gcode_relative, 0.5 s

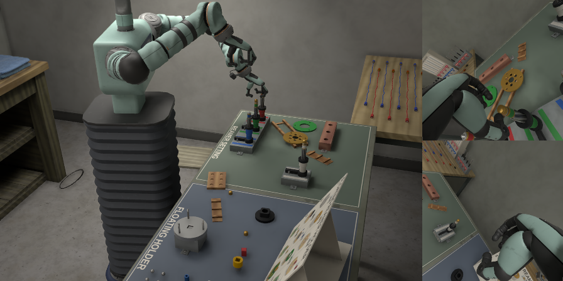R 457 -334 1392, 0 0 -100, 100 0 0, 14, tips 14 21 91, 14 58 92, 5 36 62. L 506 111 1085, 0 0 -100, -100 4 0, 17, tips 14 -18 91, 14 -59 92, 5 -36 63. Base. Camera 509 -1816 1952, -9 87 -49, 100 9 -3

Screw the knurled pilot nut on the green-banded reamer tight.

T1 G91 G1 X0.0 Y0.0 Z0.0 A0.0 B0.0 C0.0 S14.5
T2 G91 G1 X0.6 Y-0.5 Z-6.7 A0.0 B0.0 C0.0 S13.4
T2 M100 (thumb) 0.0 -3.6 0.2
T2 M100 (index) 0.5 2.2 -1.0
T2 M100 (middle) 0.2 -0.6 -1.5
